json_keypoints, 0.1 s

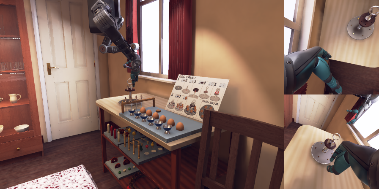R 266 -220 188, 0 0 -100, -23 97 0, 8, tips 15 31 124, 15 63 125, 7 43 74, -10 40 66. L 143 241 284, -70 11 -71, -71 5 70, 96, tips 15 12 123, 21 -106 124, 4 -106 125, -13 -107 122. Base. Camera 530 -1706 436, -13 97 -21, 99 13 -1
{"right": {"points": [266.8, -219.4, 307.7, 269.4, -233.2, 187.7, 263.2, -206.3, 187.7], "thumb": [15.2, 30.6, 124.2], "index": [15.4, 62.9, 125.4], "middle": [6.7, 43.5, 74.1], "ring": [-10.0, 40.4, 65.9]}, "left": {"points": [226.4, 228.6, 369.5, 101.8, 244.4, 324.9, 184.2, 238.4, 243.4], "thumb": [15.1, 12.0, 123.1], "index": [21.1, -105.7, 124.2], "middle": [4.0, -106.2, 125.3], "ring": [-12.5, -106.9, 121.6]}, "base": [0.0, 0.0, 0.000]}

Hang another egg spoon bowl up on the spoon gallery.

{"right": {"points": [273.9, -228.5, 305.7, 279.0, -241.6, 185.7, 268.2, -216.2, 185.7], "thumb": [15.2, 30.4, 124.2], "index": [15.0, 63.0, 125.4], "middle": [6.6, 43.5, 74.1], "ring": [-10.0, 40.2, 65.8]}, "left": {"points": [226.4, 228.7, 369.7, 101.7, 244.4, 325.1, 184.1, 238.4, 243.7], "thumb": [15.0, 11.9, 123.1], "index": [21.1, -105.6, 124.2], "ring": [-12.6, -106.9, 121.5]}, "base": [-0.1, 0.1, 0.000]}
